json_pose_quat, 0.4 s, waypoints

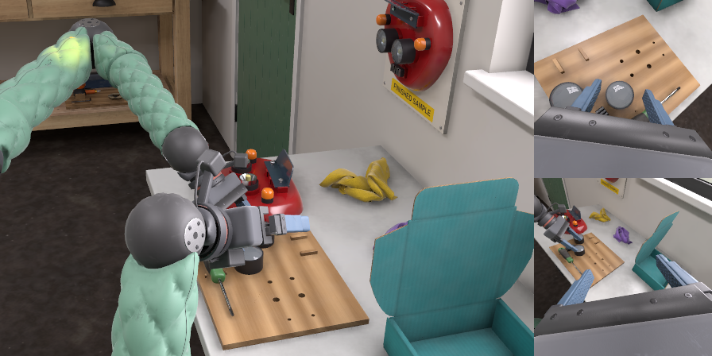R 653 8 1091, 44 79 -43, 87 -26 42, 110. L 588 344 857, 63 -25 -74, -36 -93 0, 73. Camera 741 -809 1608, -9 88 -47, 99 12 4
{"right": {"position": [0.653, 0.008, 1.091], "rotation": [0.155, -0.605, -0.590, -0.512], "gripper": 0.110}, "left": {"position": [0.588, 0.344, 0.857], "rotation": [0.068, 0.916, -0.171, 0.357], "gripper": 0.073}}

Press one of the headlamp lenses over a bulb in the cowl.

{"left": {"position": [0.589, 0.343, 0.854]}}
